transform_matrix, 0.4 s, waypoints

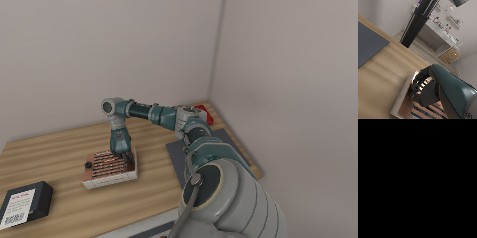R 454 -353 83, -1 -1 -100, -64 77 0, 22, tips 15 28 124, 24 65 125, 6 65 126, -10 41 66, -22 39 59. Base. Head -64 44. Camera 88 -79 692, 31 -65 -69, -90 -43 0
matrix: -0.770 -0.638 -0.011 0.454 -0.638 0.770 -0.011 -0.353 0.015 -0.001 -1.000 0.083; gripper: 0.022; thumb: 0.015 0.028 0.124; index: 0.024 0.065 0.125; middle: 0.006 0.065 0.126; ring: -0.010 0.041 0.066; little: -0.022 0.039 0.059
base: 0.000 0.000 0.000
head: -1.125 0.764

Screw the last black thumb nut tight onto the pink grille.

matrix: -0.948 -0.319 -0.008 0.454 -0.319 0.948 -0.010 -0.353 0.010 -0.007 -1.000 0.082; gripper: 0.005; thumb: 0.016 0.039 0.121; index: 0.023 0.061 0.124; middle: 0.007 0.059 0.123; ring: -0.010 0.041 0.063; little: -0.021 0.039 0.056
